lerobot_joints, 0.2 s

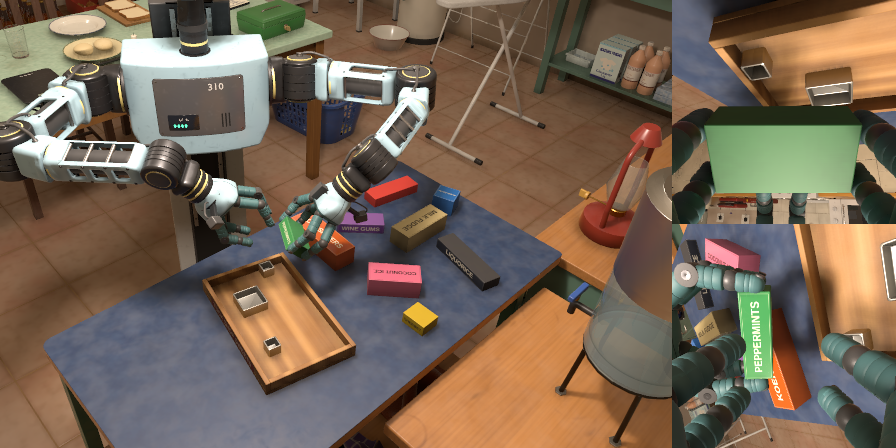R joints 92 30 -85 98 -69 54 -27, 462 78 167, 0 70 -71, 0 -71 -70, 43, tips 19 -30 131, 19 30 131, -19 30 131, -19 -30 131. L joints 102 66 -103 106 -49 62 30, 462 157 130, 0 -68 -73, 100 1 -2, 76, tips 19 45 131, 19 -47 131, -19 -46 132, -19 46 132. Torso joints 616. Base. Camera 1392 -22 913, -76 21 -62, 23 97 5
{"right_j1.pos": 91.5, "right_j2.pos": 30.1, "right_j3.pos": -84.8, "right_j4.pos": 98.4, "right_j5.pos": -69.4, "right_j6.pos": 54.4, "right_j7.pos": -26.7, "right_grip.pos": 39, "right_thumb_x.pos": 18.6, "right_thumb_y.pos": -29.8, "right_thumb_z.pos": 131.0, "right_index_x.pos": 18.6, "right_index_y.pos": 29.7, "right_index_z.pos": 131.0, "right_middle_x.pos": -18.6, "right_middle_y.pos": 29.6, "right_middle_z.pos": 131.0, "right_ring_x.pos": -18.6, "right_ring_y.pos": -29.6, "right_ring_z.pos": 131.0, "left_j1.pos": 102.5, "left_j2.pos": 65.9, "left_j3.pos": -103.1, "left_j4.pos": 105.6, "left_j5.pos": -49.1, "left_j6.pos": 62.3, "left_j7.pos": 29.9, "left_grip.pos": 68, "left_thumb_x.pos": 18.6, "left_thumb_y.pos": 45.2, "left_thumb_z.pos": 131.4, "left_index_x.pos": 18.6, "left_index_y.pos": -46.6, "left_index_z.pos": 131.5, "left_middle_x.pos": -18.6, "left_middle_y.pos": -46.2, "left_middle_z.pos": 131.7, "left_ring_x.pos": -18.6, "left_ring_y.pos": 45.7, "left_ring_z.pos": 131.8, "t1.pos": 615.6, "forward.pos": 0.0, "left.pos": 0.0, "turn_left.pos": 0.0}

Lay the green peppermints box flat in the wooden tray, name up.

{"right_j1.pos": 91.6, "right_j2.pos": 30.1, "right_j3.pos": -84.8, "right_j4.pos": 98.4, "right_j5.pos": -69.4, "right_j6.pos": 54.3, "right_j7.pos": -26.6, "right_grip.pos": 39, "right_thumb_x.pos": 18.6, "right_thumb_y.pos": -30.3, "right_thumb_z.pos": 130.9, "right_index_x.pos": 18.6, "right_index_y.pos": 30.0, "right_index_z.pos": 131.0, "right_middle_x.pos": -18.6, "right_middle_y.pos": 30.0, "right_middle_z.pos": 131.0, "right_ring_x.pos": -18.6, "right_ring_y.pos": -30.0, "right_ring_z.pos": 131.0, "left_j1.pos": 101.0, "left_j2.pos": 62.7, "left_j3.pos": -102.2, "left_j4.pos": 106.4, "left_j5.pos": -48.6, "left_j6.pos": 58.0, "left_j7.pos": 30.8, "left_grip.pos": 54, "left_thumb_x.pos": 18.6, "left_thumb_y.pos": 32.6, "left_thumb_z.pos": 131.3, "left_index_x.pos": 18.6, "left_index_y.pos": -26.7, "left_index_z.pos": 130.5, "left_middle_x.pos": -18.6, "left_middle_y.pos": -26.4, "left_middle_z.pos": 130.7, "left_ring_x.pos": -18.6, "left_ring_y.pos": 27.2, "left_ring_z.pos": 131.5, "t1.pos": 615.6, "forward.pos": -0.1, "left.pos": -0.1, "turn_left.pos": 0.0}
